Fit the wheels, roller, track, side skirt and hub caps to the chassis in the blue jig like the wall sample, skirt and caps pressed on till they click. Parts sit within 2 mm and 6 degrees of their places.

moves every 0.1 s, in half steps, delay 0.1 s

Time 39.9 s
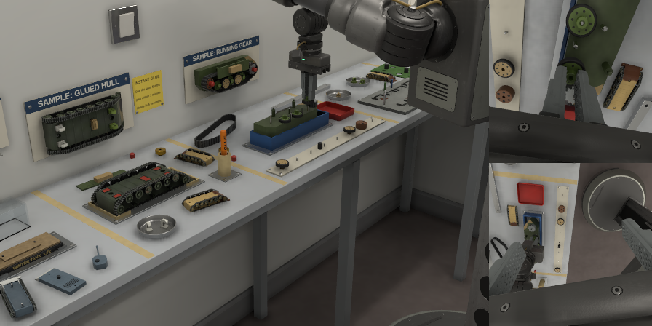C525 R606551697500600500591500459110e667492658 L542650676500600500426500568011e508557632

L501518498
L500524500
L500528500
L500520500
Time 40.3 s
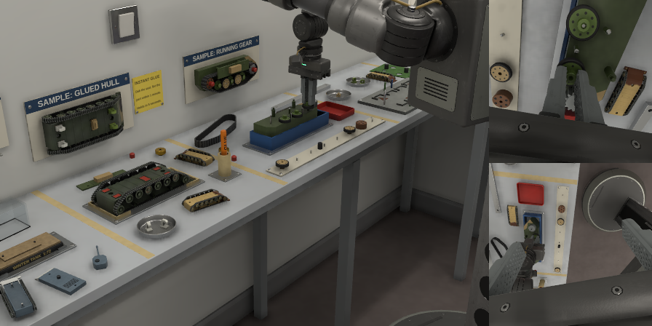C525 R606551697500600500591500459110e667492658 L542654676500600500427500568011e508559632

hold
hold
hold
L500500500500500500536
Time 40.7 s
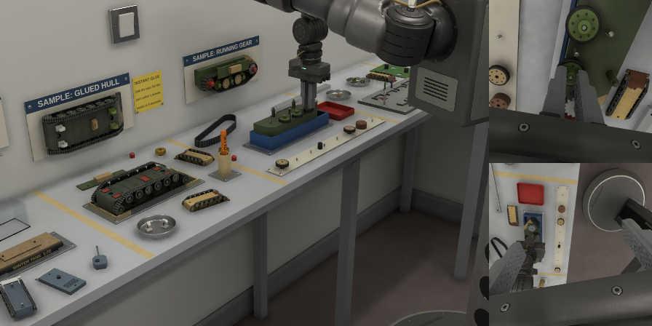C525 R606551697500600500591500459110e667492658 L542656676500600500426500568011e508561633

L500500500
hold
hold
hold
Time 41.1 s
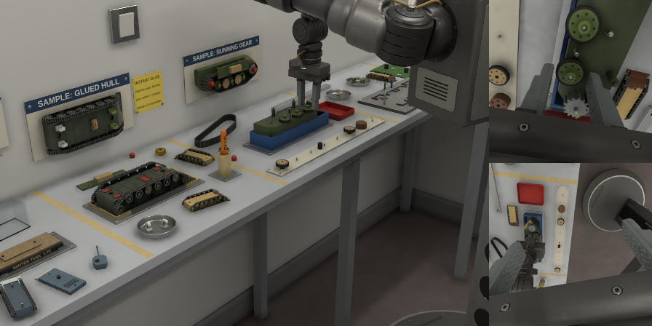C525 R606551697500600500591500459110e667492658 L542656676500600500426500568045e508561633

hold
L503490500
L503470500e503474495
L517464497e508468499
L539474491
